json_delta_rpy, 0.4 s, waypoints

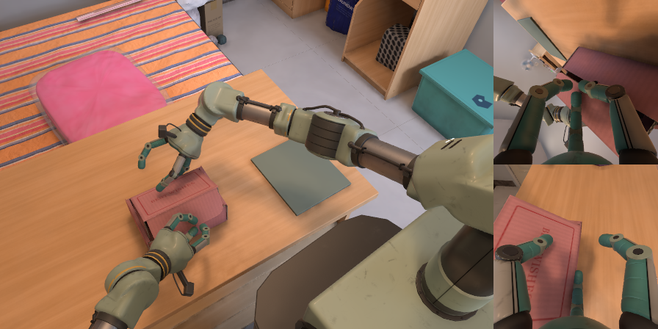R 624 95 108, -4 79 -62, 87 -28 -41, 80, tips 0 -48 146, 42 24 147, -39 28 147. L 455 93 102, 40 -78 -49, 5 55 -84, 11, tips 0 14 146, 12 -7 147, -12 -6 146. Base. Camera 28 287 943, 48 -37 -80, -59 -80 2

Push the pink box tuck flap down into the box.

{"right": {"position": {"x": -2.0, "y": 1.2, "z": -0.3}, "rotation": {"roll": 0.1, "pitch": 0.0, "yaw": -0.4}, "thumb": {"thumb_x": 0.0, "thumb_y": -0.2, "thumb_z": 0.0}, "index": {"index_x": 0.4, "index_y": 0.1, "index_z": 0.0}, "middle": {"middle_x": -6.9, "middle_y": -13.3, "middle_z": 0.1}}, "left": {"position": {"x": 18.3, "y": -2.1, "z": 1.7}, "rotation": {"roll": -0.1, "pitch": -0.2, "yaw": 0.0}, "grip": 0.10, "thumb": {"thumb_x": 0.0, "thumb_y": -2.9, "thumb_z": -0.4}, "index": {"index_x": 0.3, "index_y": -0.1, "index_z": 0.1}, "middle": {"middle_x": -6.1, "middle_y": -1.1, "middle_z": 3.0}}, "base": {"forward": 0.0, "left": 0.1, "turn_left": 0.0}}
